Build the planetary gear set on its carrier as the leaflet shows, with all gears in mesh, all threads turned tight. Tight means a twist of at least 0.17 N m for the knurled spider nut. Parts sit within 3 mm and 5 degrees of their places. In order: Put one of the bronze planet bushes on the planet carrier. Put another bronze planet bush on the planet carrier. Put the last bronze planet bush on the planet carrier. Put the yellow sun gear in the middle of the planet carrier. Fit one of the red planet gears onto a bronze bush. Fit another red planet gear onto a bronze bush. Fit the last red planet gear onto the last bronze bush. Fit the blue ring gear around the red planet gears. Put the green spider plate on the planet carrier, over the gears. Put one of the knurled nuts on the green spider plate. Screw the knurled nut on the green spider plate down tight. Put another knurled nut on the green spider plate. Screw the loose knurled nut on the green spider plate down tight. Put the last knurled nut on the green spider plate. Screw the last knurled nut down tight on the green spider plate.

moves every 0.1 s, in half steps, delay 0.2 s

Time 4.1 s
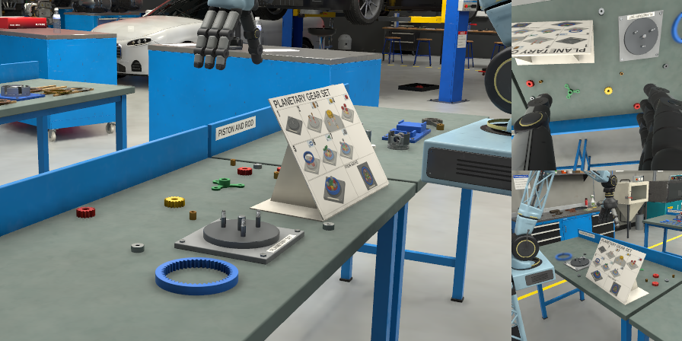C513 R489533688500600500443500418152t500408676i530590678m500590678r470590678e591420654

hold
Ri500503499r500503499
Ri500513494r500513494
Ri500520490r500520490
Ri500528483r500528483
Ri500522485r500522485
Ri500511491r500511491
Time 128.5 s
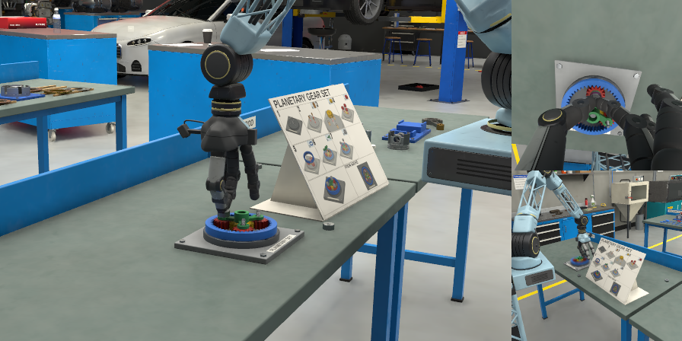C513 R487601627500600499544500590000t500487676i530595676m500506676r470595676e556442600

hold
hold
hold
R498498501t500506497i500503499m500493497r500503499
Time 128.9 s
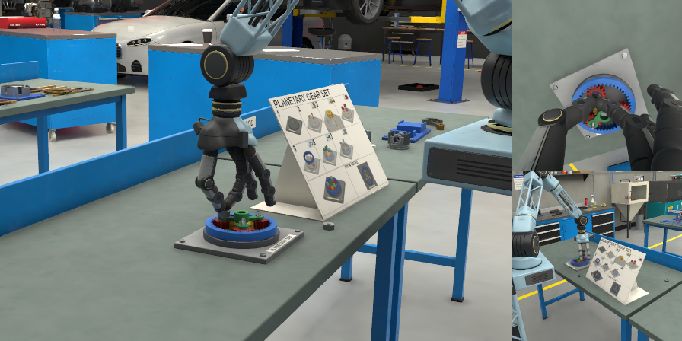C513 R487601627500600499579500561000t500488676i530595676m500506676r470595676e556444594

R498486501502496499500t500496499i500513493m500505500r500514492
R498484501501460502500t500486500i500521488m500518501r500517491
R500490500501420502500t500482501i500525483m500522502r500520487
R499498503500402500500t500485501i500518487r500517488
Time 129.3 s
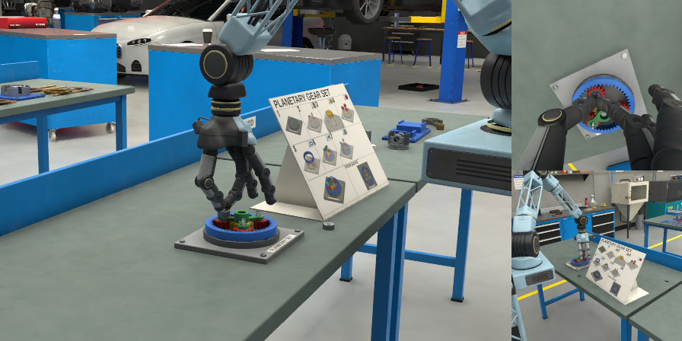C513 R487600627501600500578500562000t500487676i530599674m500507676r470599674e556443593

R498500501500400500500m500509501r500512490
R500500500500398500500r500507494
R501498502500398500500
R498498501500398500500r500504496
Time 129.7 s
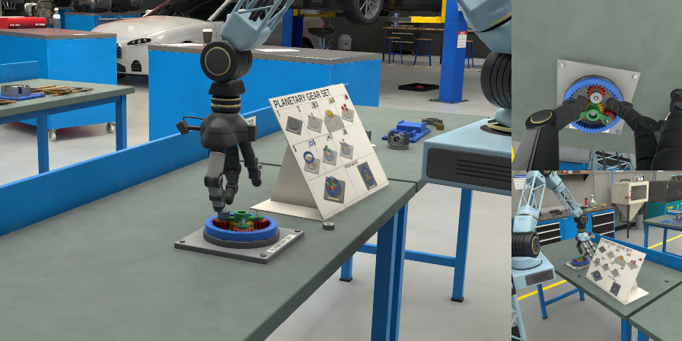C513 R487599627500600500523500597034t500471676i530623658m500528678r470622659e557440603

R498500501500396500500
R500500500499396498500
R500500500499396498500
R500500500500394500500r500505496
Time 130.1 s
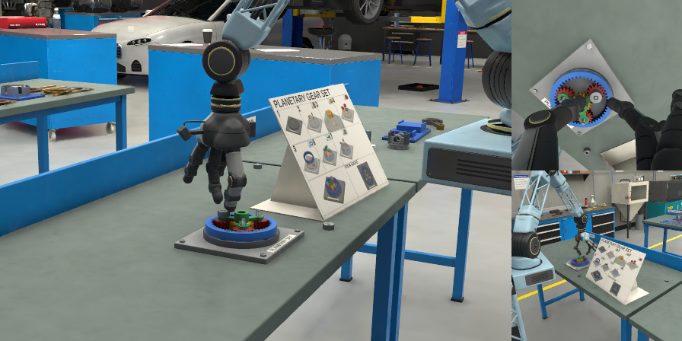C513 R487599627500600501447499585036t500469676i530624657m500529678r470622660e557438614

R500500500500394500500
R500500500500394500500r500503497
R500500500499394498500
R500500500499394498500r500499501
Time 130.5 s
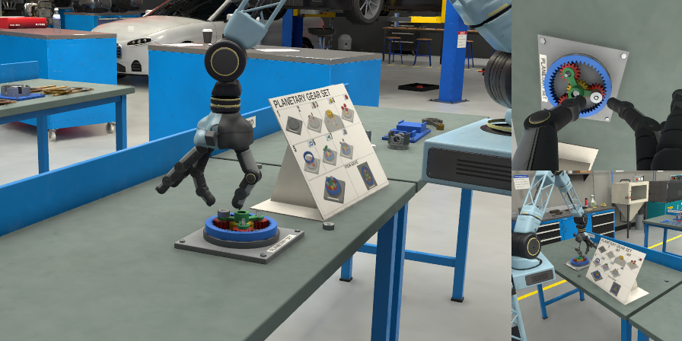C513 R487599627500600501402500521036t500469676i530624657m500529678r470625657e557437625

R500500500500394500500
R500500500500396500500e500504543
R502500499500396500500
R500500500499394498500
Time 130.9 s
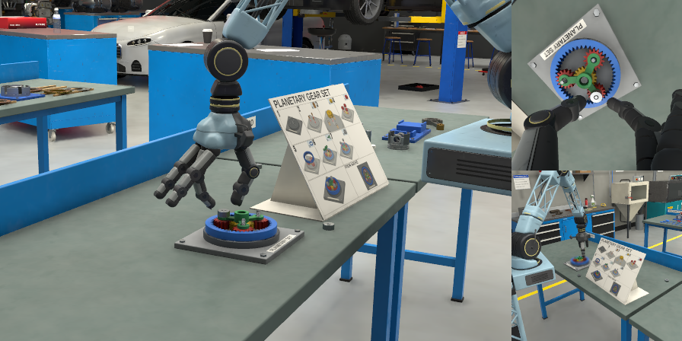C513 R487599626500600501417500444036t500469676i530624657m500529678r470625657e557437636

R500502500499396498500
R500502500500398500500
R502510499500426500500
R502522499500468500500
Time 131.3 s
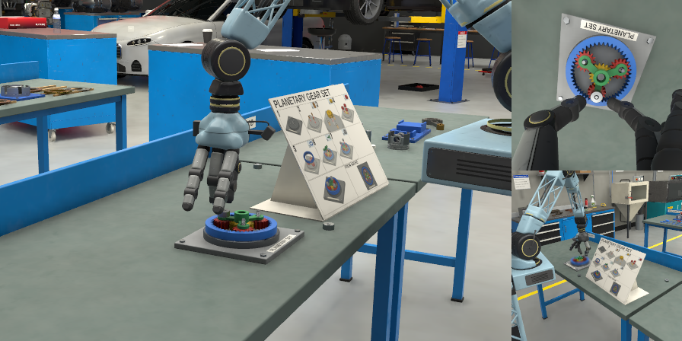C513 R487599626500600500482500402036t500469676i530624657m500529678r470624657e556439646

R500530500
R499526498
R500514500
hold
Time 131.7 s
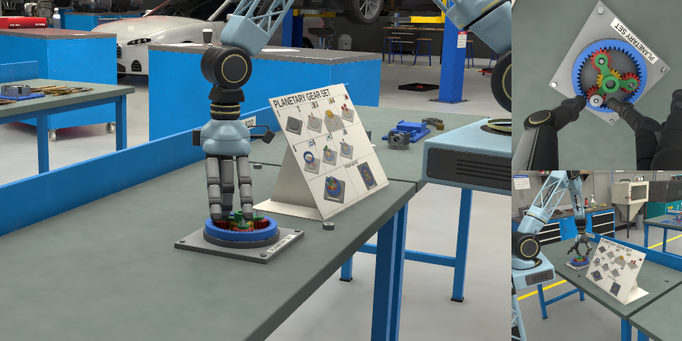C513 R487603626500600500516500401036t500469676i530624657m500529678r470624657e554442651

hold
Rt500501500m500499500
R500502500500498500500t500505500m500496500
Rt500506500m500494500
R500502500498500501500t500506500
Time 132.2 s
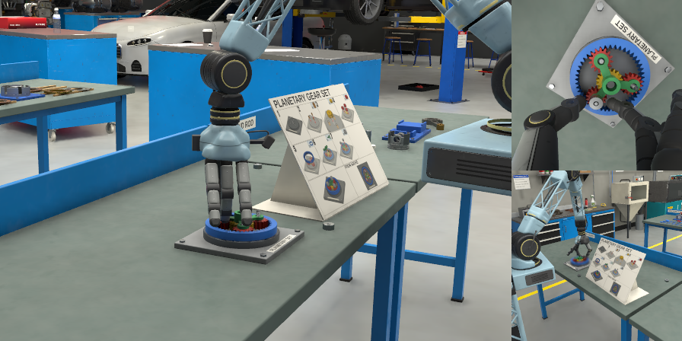C513 R487604626500600500515500401036t500469676i530624657m500528678r470624657e553443651

Rt500506500m500494500
R503498501500502500500t500506500m500494500
Rt500501500m500494500
Rt500506498m500492497
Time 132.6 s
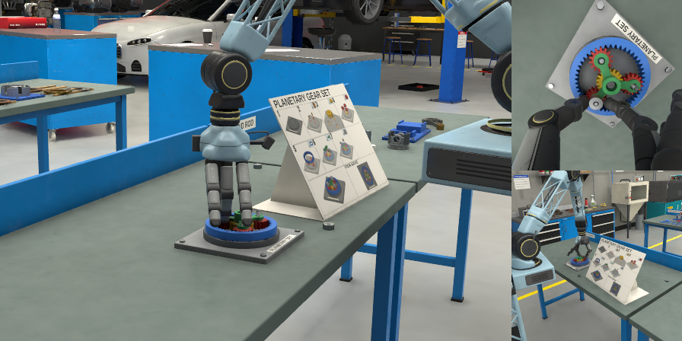C513 R487605626500600500516500401024t500475676i530624657m500522678r470624657e553443651

R500500500500502500500t500518493i500495504m500476489r500496503
Rt500528487i500493506m500462479r500493506
Rt500531484i500492506m500458475r500493506
R502498499500502500500t500531485i500492506m500458476r500492506
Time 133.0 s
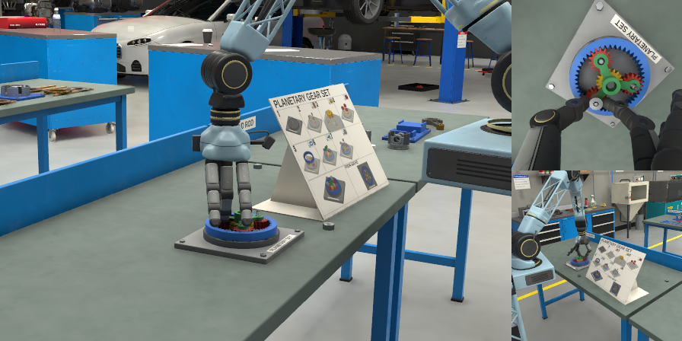C513 R487605626500600500515500401019t500477676i530623658m500519678r470623658e553443651

R502496499i500492506r500492506
R502496499500502500500i500492505r500492506
R502496499500506500500i500492505r500492505
R502496499500524500500i500492505r500492505
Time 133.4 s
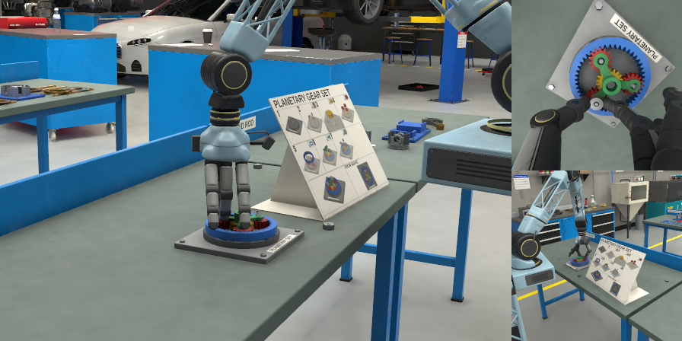C513 R487605626500600500514500401017t500478676i530613666m500519678r470614666e553443651

R502496499500546500500i500492505r500494504
R502496499500558500500i500492505r500493504
R502496499500562500500i500493504r500495502
R504496498500564500500r500498501
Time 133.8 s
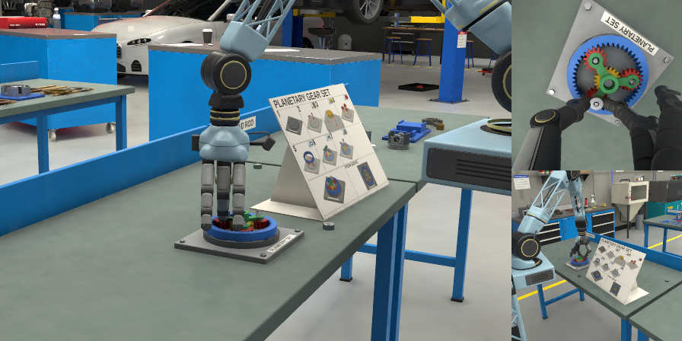C513 R487605626500600500497500400017t500478676i530604672m500519678r470605672e553443649

R506496499500566500500i500498501r500498501
R507496496500566500500r500496502
R507496496501560497500i500499500r500497501
R506498495501538497500
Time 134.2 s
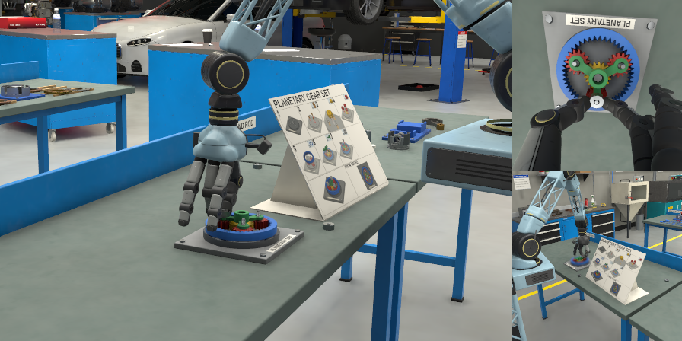C513 R486605627499600499453499412016t500479676i530597676m500518677r470601674e553442643

R506498495500516500500i500499500r500498501
Ri500498500r500497501
hold
R504498495502504499500
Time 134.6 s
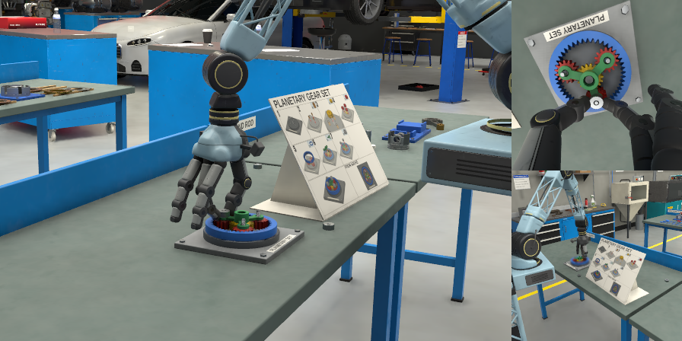C513 R486605627500600500430500429016t500479676i530596676m500518677r470597675e553441639

R504498495500520500500
R504498495499536498500
R503498496499528498500
R503498496
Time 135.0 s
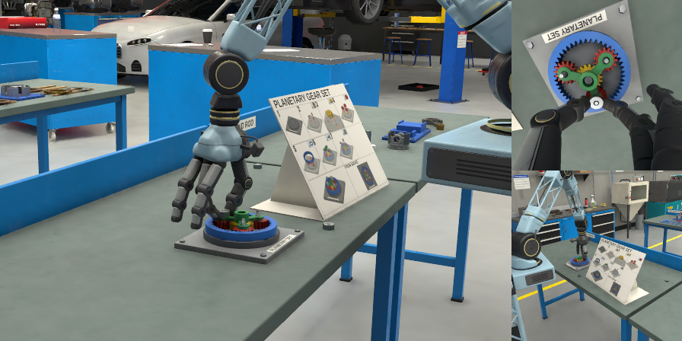C513 R486605627499600500426500433016t500479676i530594676m500518677r470594676e553441638

hold
hold
R503498496500514500500
R503498496500524500500
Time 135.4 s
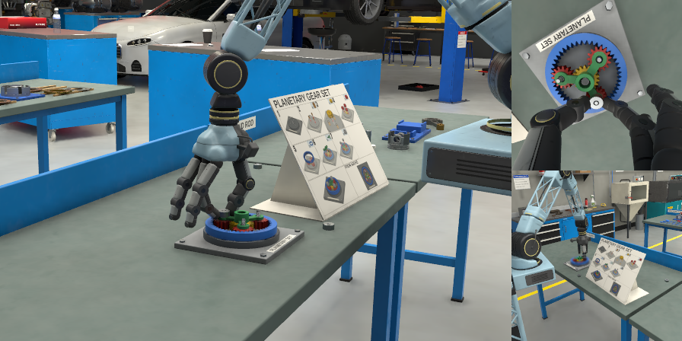C513 R486605627500600500419500441016t500479676i530594676m500518678r470594676e553441636

R504498495500518500500
hold
hold
hold
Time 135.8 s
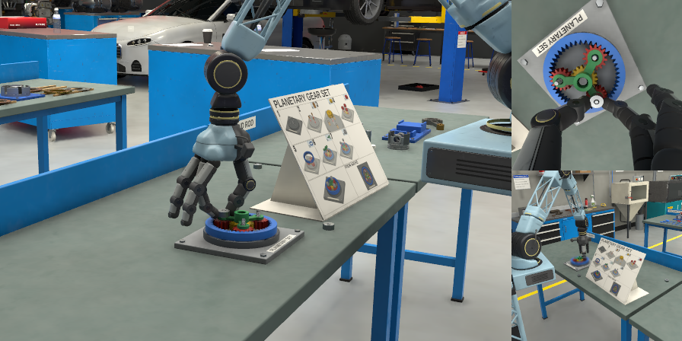C513 R486605628500600500413499450015t500480675i530594676m500518677r470594676e553441635

R504496491t500515494m500477490
Rt500499500m500499500
Rm500501500
hold
Rt500500499
R501498497500494500500i500502499m500500499r500502499
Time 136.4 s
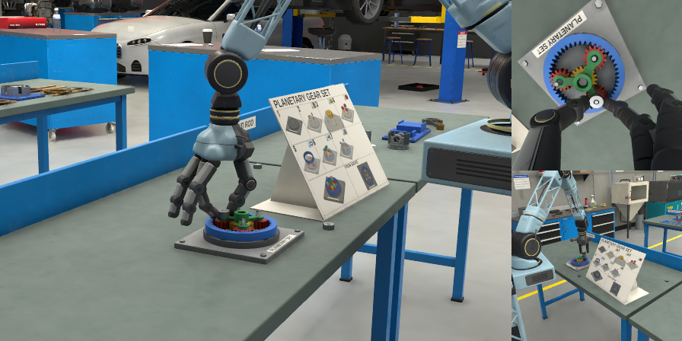C513 R486605627500600500413499451019t500477676i530594676m500520678r470594676e553440635

R501500497500456500500t500497499i500504498m500503499r500504498
R501502497500414500500t500494500i500514493m500507500r500515492
R500502500500396500500t500493500i500522488r500520488
R500500500502392499500t500496500i500520488r500520488e499508546
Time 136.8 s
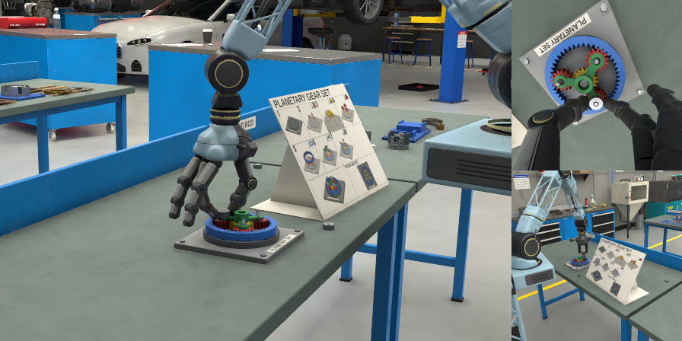C513 R487604626500600500420500439023t500475676i530596675m500521678r470596676e553440636

R500500500502392499500t500499500i500515489r500516489
R500500500500400500500i500509493r500510492
R501500502500438500500i500506495
Rr500503497
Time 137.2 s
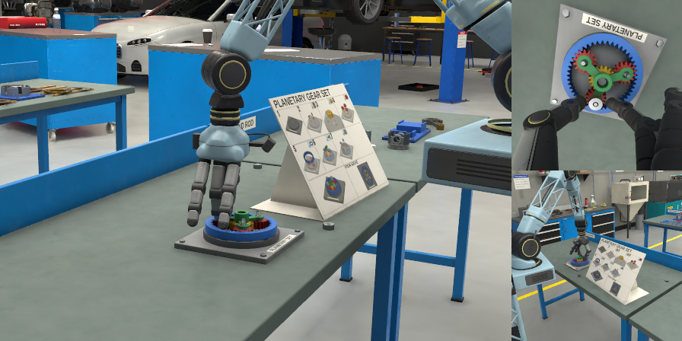C513 R487605626500600500488500401035t500470676i530618662m500527678r470619662e553442647

Ri500501499r500505496
hold
Rr500503497
hold
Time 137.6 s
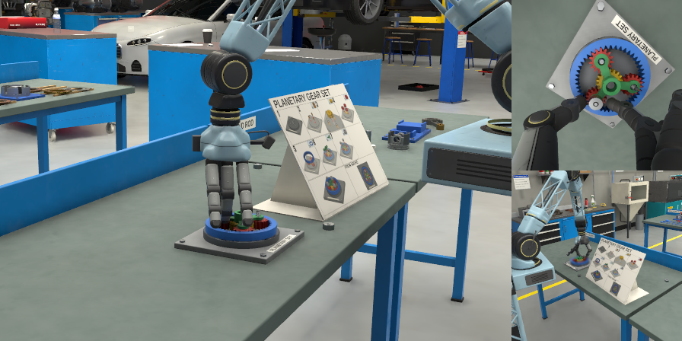C513 R487605626500600500516500401034t500470676i530624657m500528678r470622660e553443651

Rt500503500m500497500
Rt500505500m500495500
R502500499
Rt500504500m500495500
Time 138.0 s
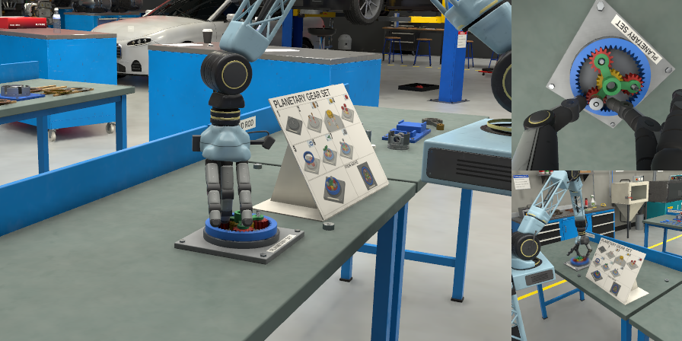C513 R487605626500600500515500401034t500470676i530624657m500527678r470625657e553443651

R500498500t500504500m500495500
Rt500504500m500495500
R500498500498502501500t500499500m500495500
Rt500505498m500492497r500499501
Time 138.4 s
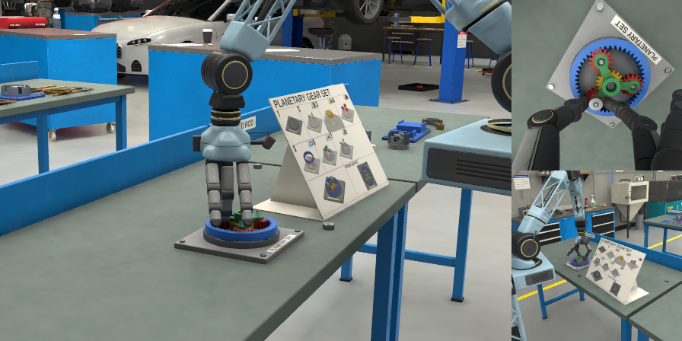C513 R487605626500600500515500401023t500475676i530624657m500521678r470625657e553443651

R500500500500502500500t500516494i500495504m500476490r500494505
Rt500527488i500493506m500463479r500493506
R500498500t500529486i500492506m500459476r500492506
R500498500500502500500t500530486i500492506m500459476r500492506
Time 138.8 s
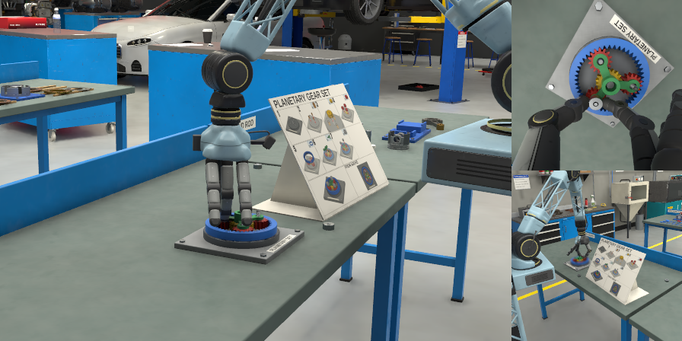C513 R487605626500600500514500401018t500476675i530623658m500518678r470623658e553443651

Ri500492506r500492506
Rt500529487i500492505r500492505
R500496500500512500500i500492505r500492505
R500496500500534500500i500492505r500492505
